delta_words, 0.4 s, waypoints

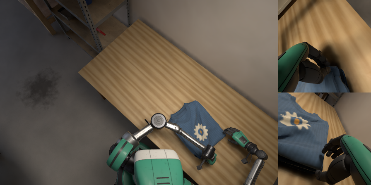R 614 1185 65, -19 96 21, -52 -28 81, 45, tips 15 17 124, 21 77 125, 4 77 125, -13 77 122, -27 79 109. L 438 1213 -71, -16 97 17, -78 -23 58, 0, tips 18 -44 122, 22 -58 126, 6 -56 126, -12 -49 122, -27 -51 109. Base. Camera 2077, 0 95 31, 100 0 0

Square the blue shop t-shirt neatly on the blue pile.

R left 1 down 36 away 2 tipaway 2 ccw 1 tipleft 1 close 1t500500500i500500500m500499500r500500500l500500500 L down 1t504464477i497528487m499514493r500501499 B500500500
